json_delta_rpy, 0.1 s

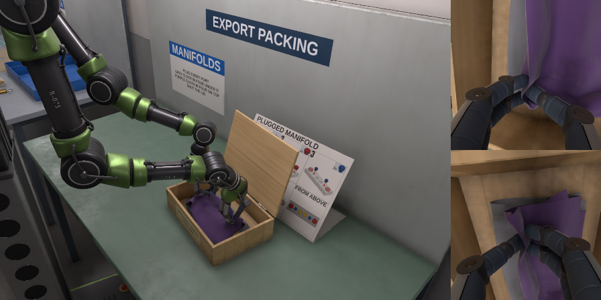R 508 -260 69, 0 0 -100, -99 -11 0, 0, tips 0 -9 145, 12 7 146, -12 5 146. L 494 -106 69, 31 -5 -95, -94 -13 -31, 0, tips 0 8 145, 12 -5 147, -12 -6 146. Base. Camera 102 -1004 871, 38 75 -54, 90 -45 1

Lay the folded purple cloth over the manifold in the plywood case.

{}
